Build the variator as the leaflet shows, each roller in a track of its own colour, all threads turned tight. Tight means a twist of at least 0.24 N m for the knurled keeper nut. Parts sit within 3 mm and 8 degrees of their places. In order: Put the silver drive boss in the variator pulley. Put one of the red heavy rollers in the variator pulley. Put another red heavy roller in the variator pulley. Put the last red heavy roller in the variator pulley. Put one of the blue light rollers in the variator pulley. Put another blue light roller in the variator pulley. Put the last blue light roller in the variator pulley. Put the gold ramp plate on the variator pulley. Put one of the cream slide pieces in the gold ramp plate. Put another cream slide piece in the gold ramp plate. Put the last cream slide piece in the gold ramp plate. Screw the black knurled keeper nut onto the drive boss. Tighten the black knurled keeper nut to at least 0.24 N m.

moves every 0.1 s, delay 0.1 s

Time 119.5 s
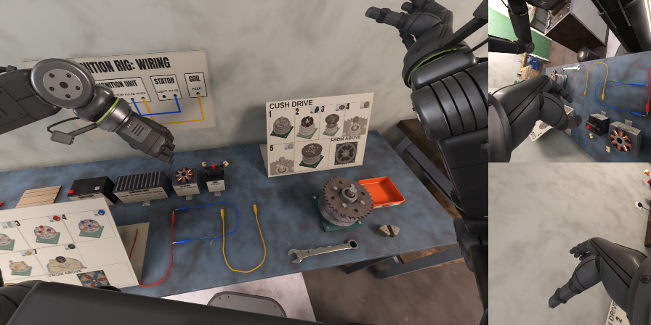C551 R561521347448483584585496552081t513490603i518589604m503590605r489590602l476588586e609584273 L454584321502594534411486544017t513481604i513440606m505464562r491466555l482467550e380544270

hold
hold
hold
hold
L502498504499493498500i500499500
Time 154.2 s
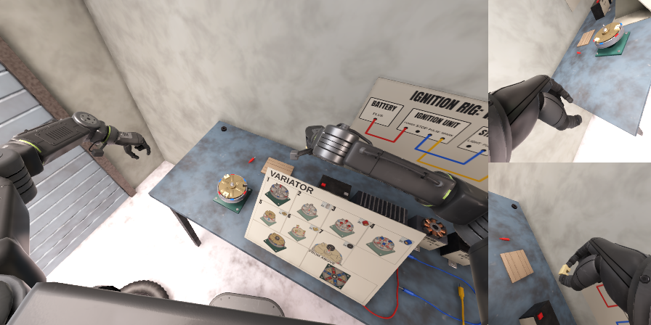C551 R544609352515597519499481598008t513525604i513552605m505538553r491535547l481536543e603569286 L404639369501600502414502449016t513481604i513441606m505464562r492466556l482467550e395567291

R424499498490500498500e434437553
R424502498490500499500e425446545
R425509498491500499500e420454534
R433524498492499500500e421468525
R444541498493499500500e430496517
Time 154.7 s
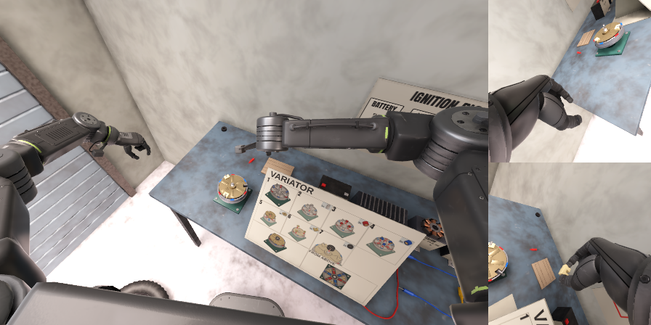C551 R514611351517598506498494600008t513525604i513552605m505538553r491535547l481536543e574548303 L404639369501600502414502449016t513481604i513441606m505464562r492466556l482467550e395567291

R462557499e448519509
R478569498e463541504
R490575498e475553499
R497575497
R500568497
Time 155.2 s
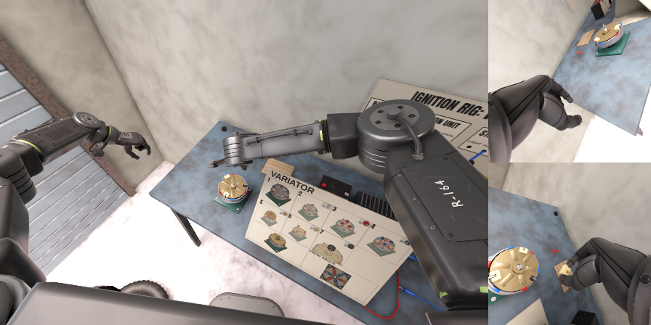C551 R501635351518598500498500600008t513525604i513552605m505538553r491535547l481536543e559560305 L404639369501600502414502449016t513481604i513441606m505464562r492466556l482467550e395567291

R501557497
R501542497
R501529497
R502516498500500500500
R502508498
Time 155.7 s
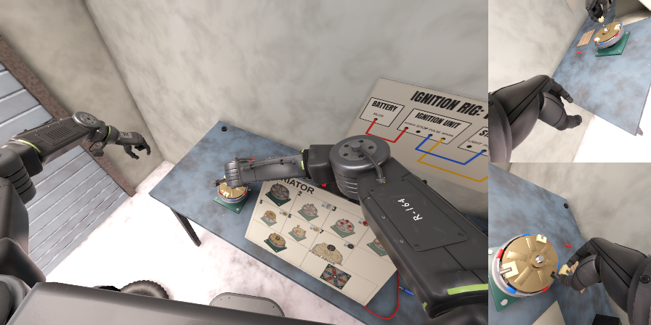C551 R500654350517598501498500600008t513525604i513552605m505538553r491535547l481536543e555572303 L404639369501600502414502449016t513481604i513441606m505464562r492466556l482467550e395567291

hold
hold
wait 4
R502499499
hold
R502499499
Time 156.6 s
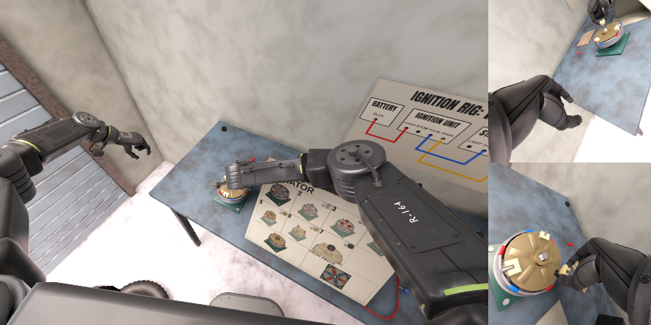C551 R501655350518598500498500600008t513525604i513552605m505538553r491535547l481536543e555573302 L404639369501600502414502449016t513481604i513441606m505464562r492466556l482467550e395567291

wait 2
R502503499500501501500
R503506500500502501500
R503509500
R503508500
R502507499e499511496
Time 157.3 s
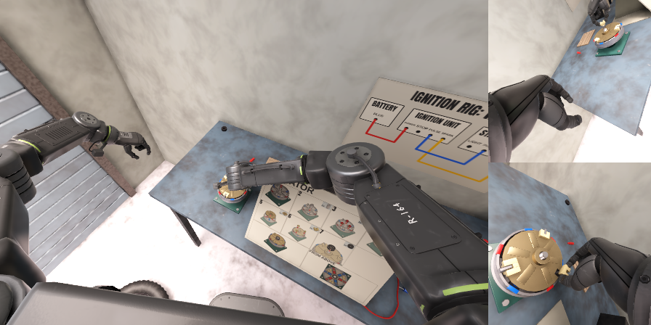C551 R501657351517599500499500600008t513525604i513552605m505538553r491535547l481536543e555574302 L404639369501600502414502449016t513481604i513441606m505464562r492466556l482467550e395567291

R501506498e499512496
R502505499e501512495
R502503499e501510496
R502503499
R502503499
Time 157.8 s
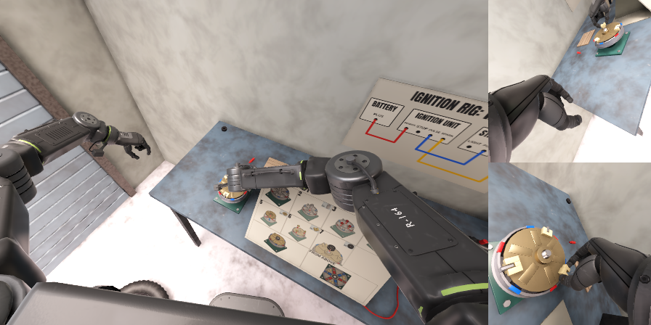C551 R501659351517599500500500600008t513525604i513552605m505538553r491535547l481536543e556578301 L404639369501600502414502449016t513481604i513441606m505464562r492466556l482467550e396567291

hold
hold
hold
hold
R502499499501501499500
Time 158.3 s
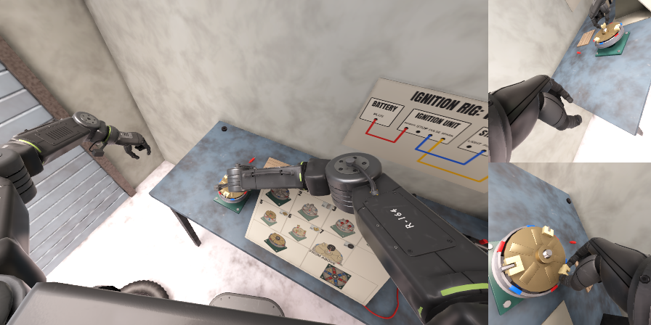C551 R501660351517599500499500600008t513525604i513552605m505538553r491535547l481536543e556579300 L404639369501600502414502449016t513481604i513441606m505464562r492466556l482467550e396567291

R501498498501501497500e496505498
R500498498501501494500e491509496
R499498498501501490500e486513494
R499498499501501488500
R499499498501501488500e480511494
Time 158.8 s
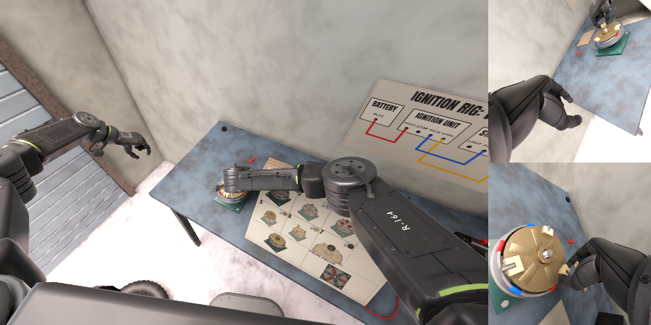C551 R501660351525597501501499600008t513525604i513552605m505538553r491535547l481536543e553582299 L404639369501600502414502449016t513481604i513441606m505464562r492466556l482467550e395567291

R500499498501500491500
hold
hold
hold
hold
R501500499
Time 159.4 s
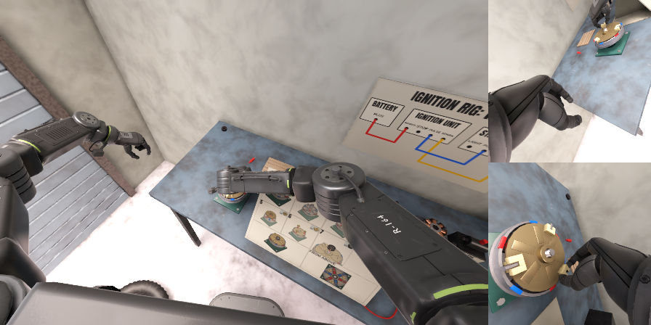C551 R501659351533594502501498600008t513525604i513552605m505538553r491535547l481536543e550584298 L404639369501600502414502449016t513481604i513441606m505464562r492466556l482467550e396567291

R501501499e498506497
R501503499e498509495
R502504499e499510495
Re498507496
R502501499500500500500
